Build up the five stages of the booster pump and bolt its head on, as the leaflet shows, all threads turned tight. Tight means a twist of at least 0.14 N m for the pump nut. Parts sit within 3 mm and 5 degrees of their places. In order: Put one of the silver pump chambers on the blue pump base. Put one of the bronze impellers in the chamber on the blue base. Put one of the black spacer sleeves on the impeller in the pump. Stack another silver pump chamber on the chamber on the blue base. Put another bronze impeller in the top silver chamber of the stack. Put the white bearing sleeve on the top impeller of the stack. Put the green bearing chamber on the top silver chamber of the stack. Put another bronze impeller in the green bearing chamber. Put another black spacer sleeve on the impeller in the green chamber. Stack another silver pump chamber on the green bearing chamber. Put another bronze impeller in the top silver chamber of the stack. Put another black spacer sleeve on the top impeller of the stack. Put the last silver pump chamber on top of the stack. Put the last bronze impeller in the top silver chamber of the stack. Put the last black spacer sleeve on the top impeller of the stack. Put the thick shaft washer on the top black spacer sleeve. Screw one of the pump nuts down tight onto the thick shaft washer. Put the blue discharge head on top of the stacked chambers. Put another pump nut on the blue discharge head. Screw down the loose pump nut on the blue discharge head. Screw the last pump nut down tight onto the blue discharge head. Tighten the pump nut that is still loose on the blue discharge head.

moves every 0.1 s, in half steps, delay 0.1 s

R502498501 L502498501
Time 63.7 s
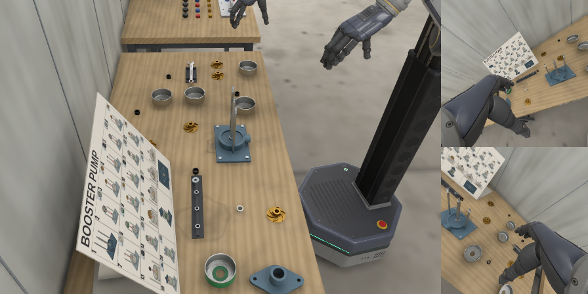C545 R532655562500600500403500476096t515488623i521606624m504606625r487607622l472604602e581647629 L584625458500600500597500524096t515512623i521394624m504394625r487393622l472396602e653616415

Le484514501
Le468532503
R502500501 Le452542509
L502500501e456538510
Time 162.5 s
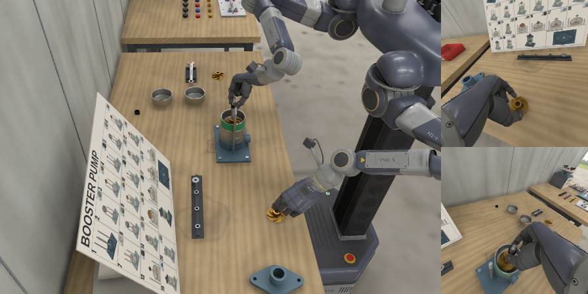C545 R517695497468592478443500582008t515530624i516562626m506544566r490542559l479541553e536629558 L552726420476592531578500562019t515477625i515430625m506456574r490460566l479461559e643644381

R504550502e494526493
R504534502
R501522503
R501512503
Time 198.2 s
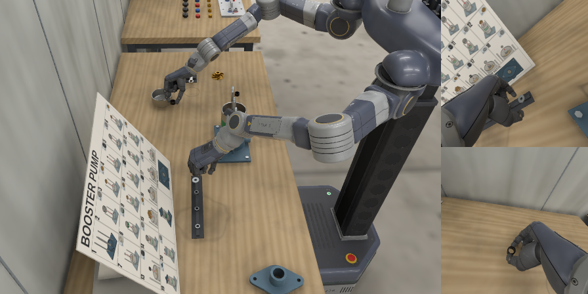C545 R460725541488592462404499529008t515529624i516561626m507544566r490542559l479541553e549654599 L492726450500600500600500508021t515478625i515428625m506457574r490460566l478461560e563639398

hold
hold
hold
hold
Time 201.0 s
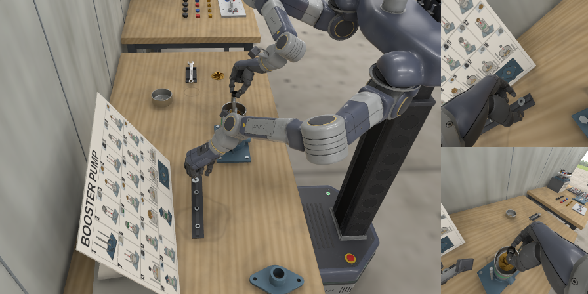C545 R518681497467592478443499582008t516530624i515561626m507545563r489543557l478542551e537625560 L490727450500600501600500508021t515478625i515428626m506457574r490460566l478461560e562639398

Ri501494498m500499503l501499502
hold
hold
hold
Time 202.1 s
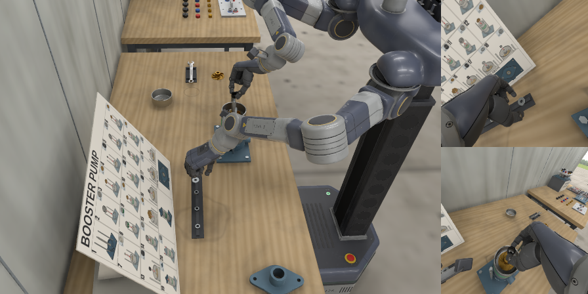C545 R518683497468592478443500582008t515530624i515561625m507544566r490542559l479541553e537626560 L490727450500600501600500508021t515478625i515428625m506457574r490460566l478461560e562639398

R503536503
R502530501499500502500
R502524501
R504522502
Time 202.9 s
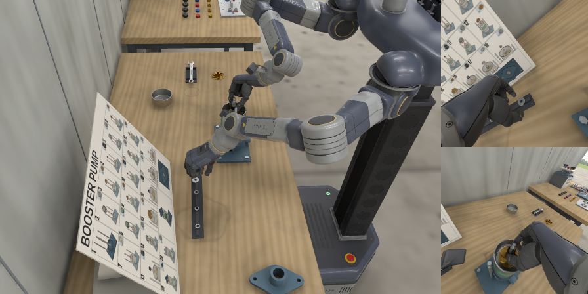C545 R518694498468592478443500582008t515530624i515561625m507544566r490542559l479541553e535632559 L490727450500600501600500508021t515478625i515428626m506457574r490460566l478461560e562639398

R501520503
hold
R502502501
Rt500506498
Rt500505499i501495499
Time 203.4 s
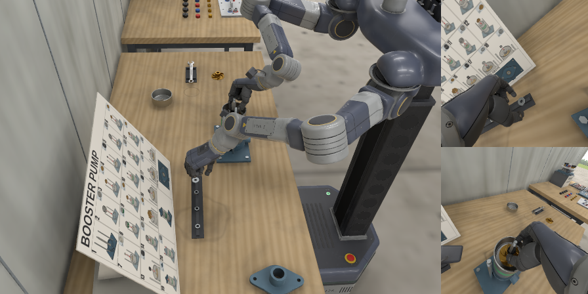C545 R518698498468592478444500583008t515530624i515561625m507544566r490542559l479541553e535635558 L490727450500600501600500508021t515478625i515428625m506457574r490460566l478461560e562639398

Rt500504499i500496499
Rt500501500i500498500
Rt500499500i500501500
Rt500498500i500502500
Rt500496500i500503500
Rt500496500i500504500
Rt500489500i500513500m500499503r500499503l500499502
R504498502i500513500m500498504r500499505l501498503
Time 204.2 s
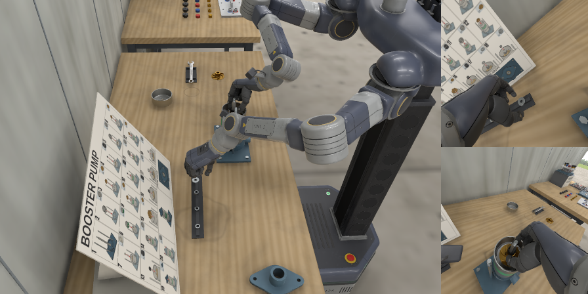C545 R518699498468592478444500583014t515526624i515565626m507544566r490542559l479541553e535635558 L490727450500600501600500508021t515478625i515428625m506457574r490460566l478461560e562639398

Rm500498504l501498503
Rm499500505r500499504l501499503
Rr500500502
Rr500500502
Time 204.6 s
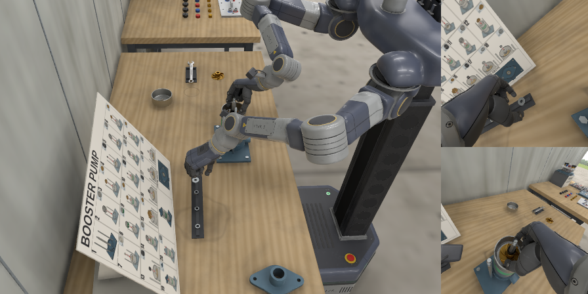C545 R518698497468592478443500582027t515517624i516576626m507542571r490540564l479538557e535635558 L490727450500600501600500508021t515478625i515428626m506457574r490460566l478461560e562639398

Ri499502499m500501502l500500501
Rr500500501
Rl500501501
hold
Ri500503500
Rt500498500i500505500
Ri500505501
Ri500506501
hold
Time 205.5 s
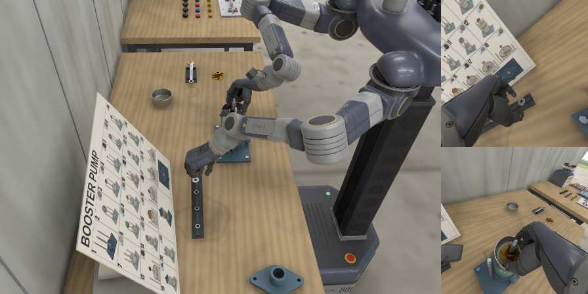C545 R518698497468592478443500582029t515516624i515577625m506544574r490540566l479539559e535635558 L490727450500600501600500508021t515478625i515428626m506457574r490460566l478461560e562639398

hold
R500500504t499497500i499506500
hold
R500500504
R500500504t500502500i500499500
Rt500504500i500496500m500500499
Rt501509499i501492499m500500497r500500498l500500498
Rt501512498i501488498r500500497l501500497
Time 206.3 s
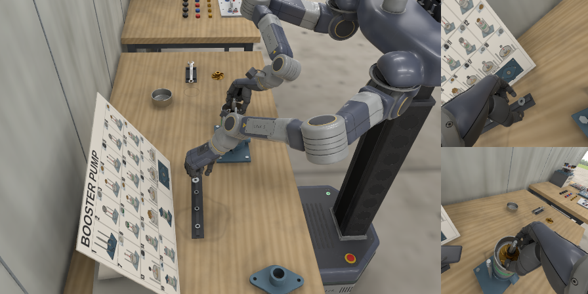C545 R518698498468592478444500583026t515518624i515575625m506544574r490540566l479539559e535635559 L490727450500600501600500508021t515478625i515428626m506457574r490460566l478461560e562639398

Rt501511498i501489498m500500497
Rt499496501i499504501m500500502r500500502l500500502
Rt499492502r500500502l500500502
Rt499491502m500500502r500500502
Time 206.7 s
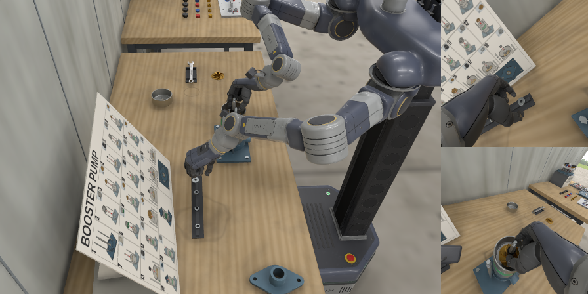C545 R518699498468592478444500583016t516525623i516569625m506543572r490540564l479539558e535635559 L490727450500600501600500508021t515478625i515428626m506457574r490460566l478461560e562639398

Rt500496500i500503500m500500501r500500501l500500501
R502494501t500499500
R502470501
R501444503
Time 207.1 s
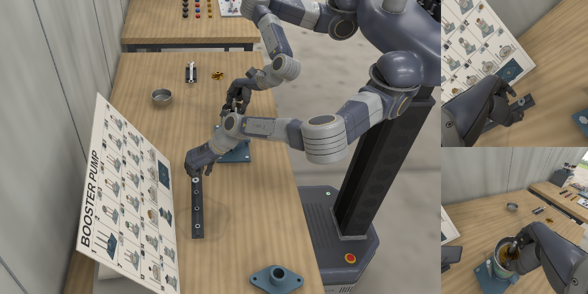C545 R518698498468592478443500582025t515519624i515574625m506543574r490540566l478539559e535635559 L490727450500600501600500508021t515478625i515428626m506457574r490460566l478461560e562639398

R499420502e510456511
R488414501t500496500i500504500e513452510
R456442500500502500500t500488500i500513500e508472510
R424480502500504500500t500480500i500521500e503494508
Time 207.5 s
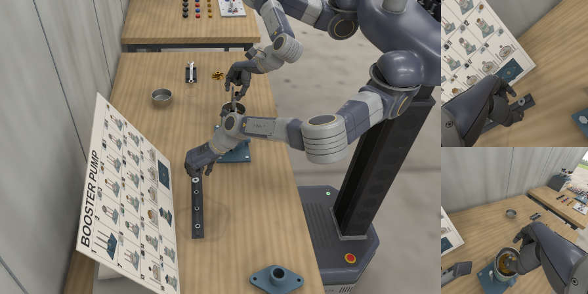C545 R515681498468592478444500583027t515517624i515576625m506543574r490540566l478539559e537626561 L490727450500600501600500508021t515478625i515428625m506457574r490460566l478461560e562639398

R413510521500506500500t500475499i500524499e500510520
R419528542500506500500i500517499e498518532
R432540557499506502500i500509499e499522539
R443544566499506502500e502524547
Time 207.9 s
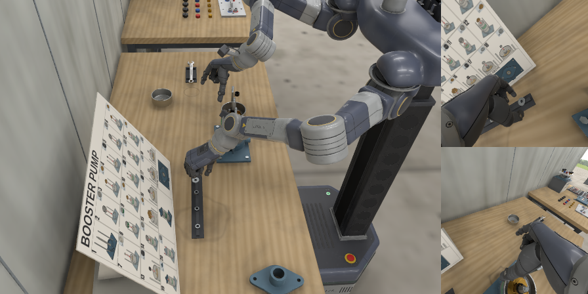C545 R496684503468592480447500585066t515492624i515603625m506543574r490540566l478539559e537627565 L490727450500600501600500508021t515478625i515428626m506457574r490460566l478461560e562639398

R446546570499506502500e504526548
R444546569499504502500e505526542
R443546566500504500500e505526537
R443544566500506500500e505524531
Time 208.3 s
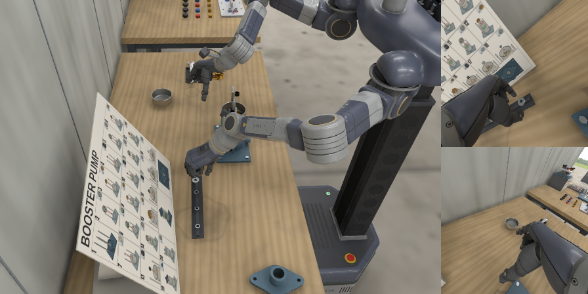C545 R483695518466592481451500587068t515490624i515604624m506543574r490540566l478539559e538632575 L490727450500600501600500508021t515478625i515428626m506457574r490460566l478461560e562639398

R445544567499506502500
R445546567499506502500
R445544567502506501500
R445544567502504501500e501528512
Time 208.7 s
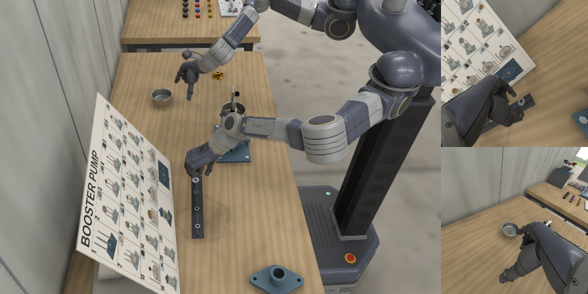C545 R470705533465592482455500589068t515490624i515604624m506543574r490540566l478539559e539638582 L490727450500600501600500508021t515478625i515428626m506457574r490460566l478461560e562639398

R444544564499504502500e502524510
R443544566499506502500
R446544565500506500500
R450540561500506500500
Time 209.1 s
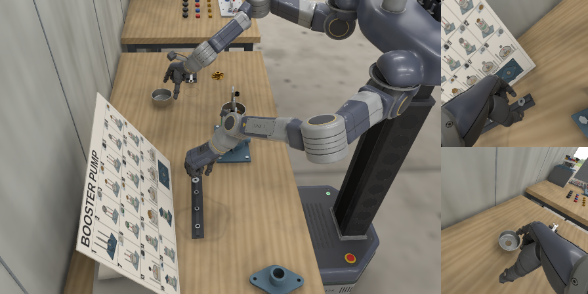C545 R457715548465592484458500591068t515490624i515604624m506543574r490540566l478539559e540645585 L490727450500600501600500508021t515478625i515428625m506457574r490460566l478461560e562639398

R460530548
R474522532501502503500
R488510516
hold
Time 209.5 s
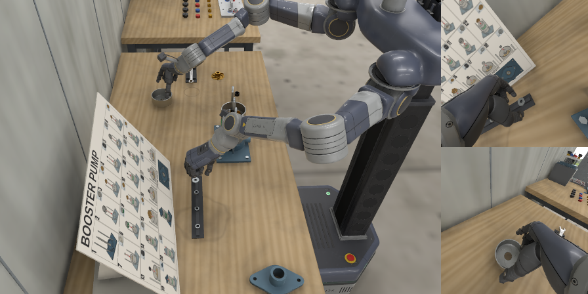C545 R449722557464592485460500592068t515490624i515604624m506543574r490540566l478539559e540651584 L490727450500600500600500508021t515478625i515428625m506457574r490460566l478461560e562639398

hold
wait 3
R501498498
hold
R503498499
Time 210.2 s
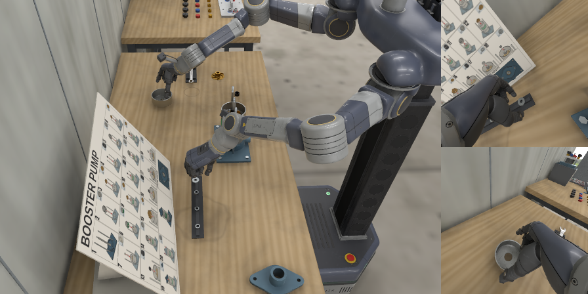C545 R449722557464592485460499592068t515490624i515604624m506543574r490540566l478539559e540652584 L490727450500600500600500508021t515478625i515428626m506457574r490460566l478461560e562639398

hold
hold
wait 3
R501514503e494504489
R500530504498500499500
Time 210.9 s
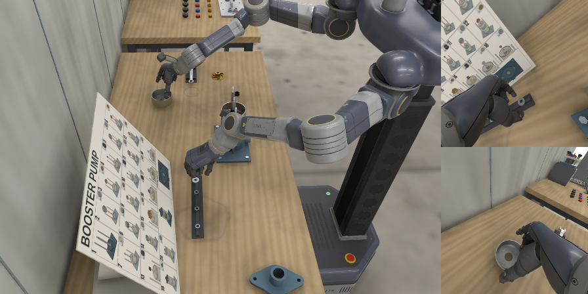C545 R449722557464592485460499592068t515490624i515604624m506543574r490540566l478539559e539652584 L490727450500600500600500508021t515478625i515428625m506457574r490460566l478461560e562639398

R500532504
R501528503t500507501i500496501
R502524501t500508501i500495501
R502522501i500494501
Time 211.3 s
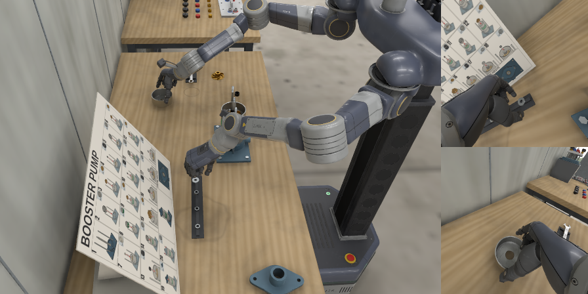C545 R448729558464592484460500592064t515494624i515601625m506543574r490540566l478539559e539655582 L490727450500600500600500508021t515478625i515428626m506457574r490460566l478461560e562639398

R503514499t500505500i500495500
Rt500504500i500495500
Rt500504500i500496500
Rt500504501i500496501
Rt500513501i500488502m500500498r500500498l501500498
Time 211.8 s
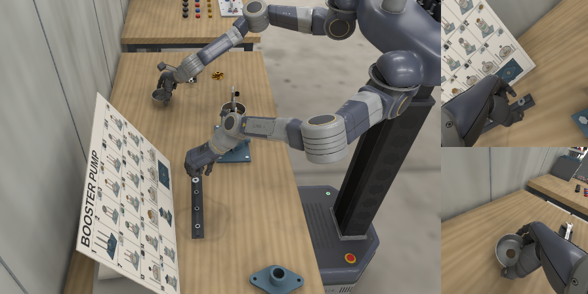C545 R448732558464592484460500592055t515500624i515596625m506543574r490540566l478539559e539657581 L490727450500600500600500508021t515478625i515428625m506457574r490460566l478461560e562639398

Rt501521501i501479502m500500497r500500497
R504492502t501523500i501477501m500500497l501501497
R505468498m500500497r500500497
R510440492m500500497r500500497l501500498e500462509
R531424477m500500497l500500498
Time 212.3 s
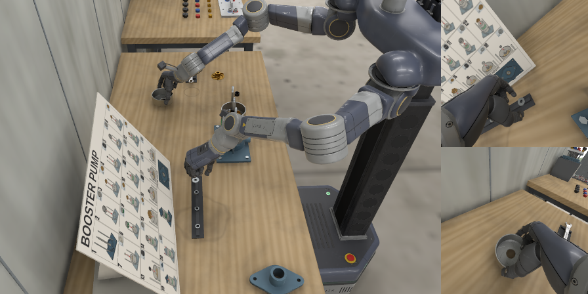C545 R449730558464592484460500592053t514501625i515594626m506544571r490540563l479540556e539656582 L490727450500600500600500508021t515478625i515428626m506457574r490460566l478461560e562639398

R552422460500496500500m500500497r500500497l500500498
R561426449500494500500
R564432443500496500500m500500497r500501497l500501498e506456507
R565434444500496500500e503456499
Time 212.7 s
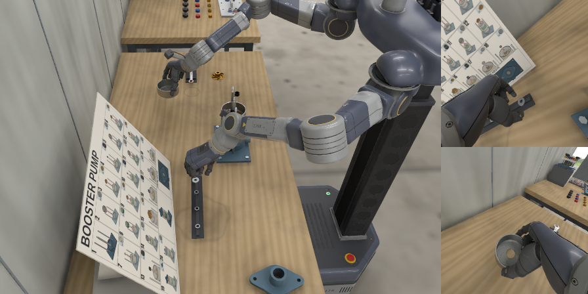C545 R458714550464592484458500591053t514501625i515594626m506544567r490540560l479540554e541645587 L490727450500600500600500508021t515478625i515428626m506457574r490460566l478461560e562639398

R566434442500494500500m500500497r500501498l500501498e503458497
R566434442500494500500e502462492
R566436442m500501498r500501498l500501498e500466487
R567438441500496500500e499464482
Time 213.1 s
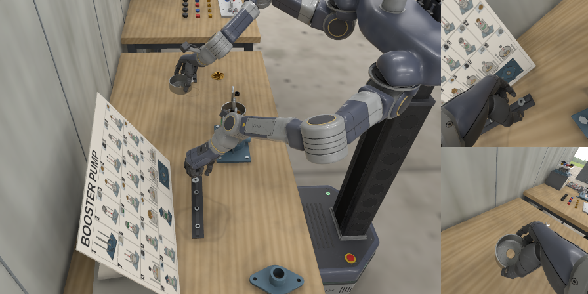C545 R472700538464592483455500589053t514501625i515594626m506544564r490541557l478541552e542636587 L490727450500600500600500508021t515478625i515428625m506457574r490460566l478461560e562639398

R570442440498494499500e497468477
R572446439499494497500e497472474
R573450437501494498500t502522500r499501500e494474466
R573456437500496500500e492478459
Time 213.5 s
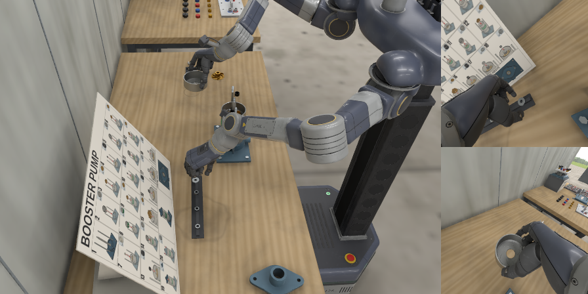C545 R485689526465592481452500588053t514501625i515594626m506545563r490542556l478542551e542628583 L490727450500600501600500508021t515478625i515428626m506457574r490460566l478461560e562639398

R574460435500496500500e491480454
R577462434500494500500e490484449
R577464434500494500500e491484443
R575470438e494484442
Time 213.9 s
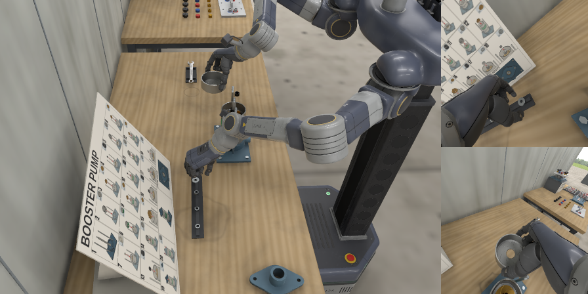C545 R503679510466592480448499586053t515501625i515594626m506545563r490543556l478542551e540623573 L490727450500600501600500508021t515478625i515428625m506457574r490460566l478461560e562639398

R567474445498496499500
R548494463
R527510479500496500500
R512512492
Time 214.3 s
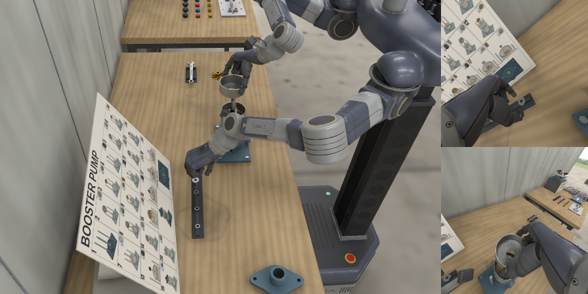C545 R516675498467592479446500584053t515501625i515594626m506545563r490543556l478542551e539621561 L490727450500600501600500508021t515478625i515428625m506457574r490460566l478461560e562639398

hold
hold
hold
hold
hold
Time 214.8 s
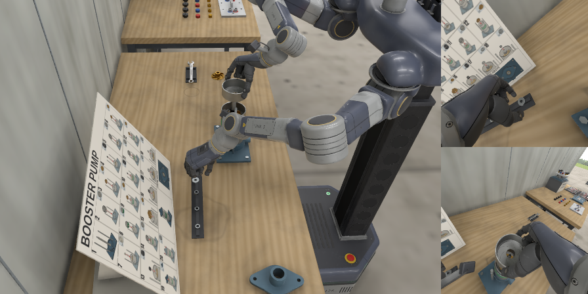C545 R518677497467592478445500583053t515501625i515594626m506545563r490543556l478542551e538622559 L490727450500600501600500508021t515478625i515428626m506457574r490460566l478461560e562639398

R503498503
R502498505
hold
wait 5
R504508502
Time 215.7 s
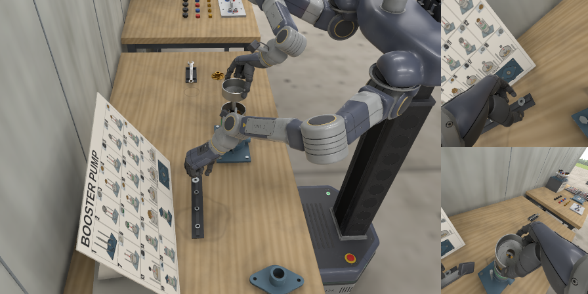C545 R518677497467592478445500583053t515501625i515594626m506545563r490543556l478542551e538622560 L490727450500600501600500508021t515478625i515428625m506457574r490460566l478461560e562639398

R503518499
R503528499
R502532501
R504528502e496510498
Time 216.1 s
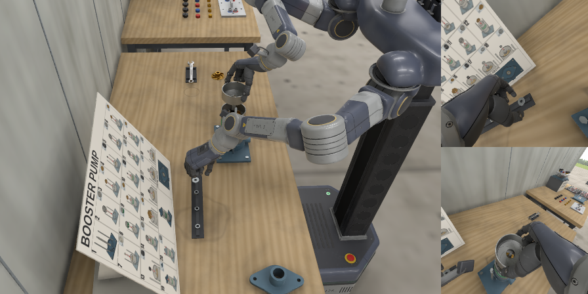C545 R518680497467592478445500584053t515501625i515594626m506545563r490543556l478542551e537625559 L490727450500600501600500508021t515478625i515428626m506457574r490460566l478461560e562639398

R503520503
R503518503
R504518502
R504516502
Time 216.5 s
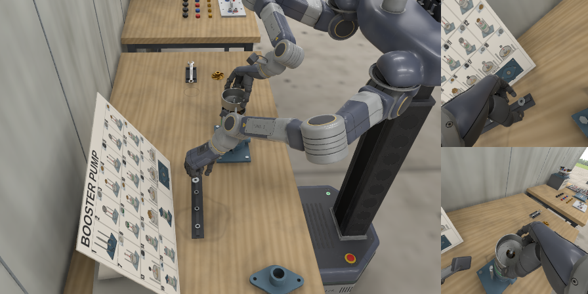C545 R518687497467592478445500584053t515501625i515594626m506545563r490543556l478542551e537627559 L490727450500600501600500508021t515478625i515428626m506457574r490460566l478461560e562639398

R504518502
R504518502
R502516501
R502508501
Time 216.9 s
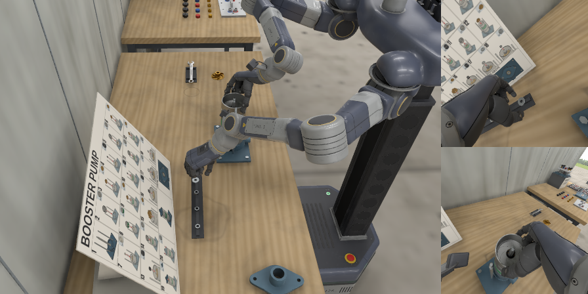C545 R518692497467592479445500584053t515501625i515594626m506545563r490543556l478542551e536630558 L490727450500600501600500508021t515478625i515428626m506457574r490460566l478461560e562639398

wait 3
Rt501511501i500490501
Rt501500500i500500501
R501498503t500498500i500501500
R501492503t500497500i500502500
